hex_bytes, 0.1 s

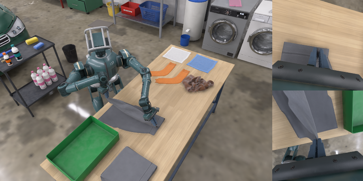R -286 1152 1136, 1 100 0, -60 0 -80, 3. L 90 1274 940, 39 87 -30, -59 -1 -80, 9. Base. Camera 1350, -3 69 72, 100 4 0

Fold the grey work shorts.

80485A85A7F0803800FC97F8819814800800800F33800800800
